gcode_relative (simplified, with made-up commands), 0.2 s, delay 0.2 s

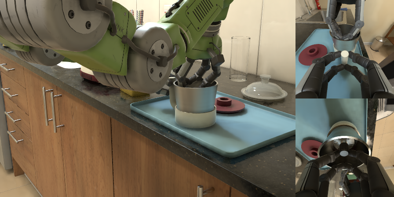R 469 -26 93, 14 35 -93, -93 37 0, 17, tips 18 -17 144, 18 16 144, -18 3 143, -18 -5 143. L 478 53 73, -13 -85 -51, -99 15 0, 11, tips 19 13 146, 18 -14 147, -18 -7 144, -18 6 144. Base. Camera -192 -585 333, 65 70 -30, 73 -68 -1

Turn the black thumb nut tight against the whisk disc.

T1 G91 G1 X2.3 Y-1.7 Z-0.3 A0.0 B-0.3 C-8.8 S1.3
T2 G91 G1 X0.0 Y0.0 Z0.0 A0.0 B0.0 C0.0 S0.0
T2 M100 (thumb) 0.9 1.1 1.1
T2 M100 (index) 0.0 -1.2 1.1
T2 M100 (middle) 0.0 -1.1 1.0
T2 M100 (ring) 0.0 2.1 1.2
